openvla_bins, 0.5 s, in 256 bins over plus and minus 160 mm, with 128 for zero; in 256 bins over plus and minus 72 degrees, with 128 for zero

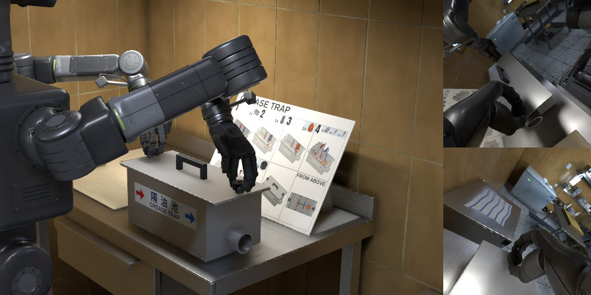R 39 81 1624, -1 96 29, 55 25 -80, 24, tips 14 27 124, 24 66 125, 6 65 125, -10 43 56, -22 42 51. L -181 5 1868, 0 96 28, -56 -24 80, 24, tips 17 -28 124, 24 -66 125, 5 -67 125, -10 -43 56, -22 -42 51. Base. Camera 723, 1 -96 -29

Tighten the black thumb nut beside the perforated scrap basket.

129 128 128 129 97 118 85 126 117 130 129 135 129 128 135 129 128 128 128 128 128 128 128 128 129 128 96 119 86 129 141 131 129 120 129 128 120 129 128 128 128 128 128 128 128 128 128
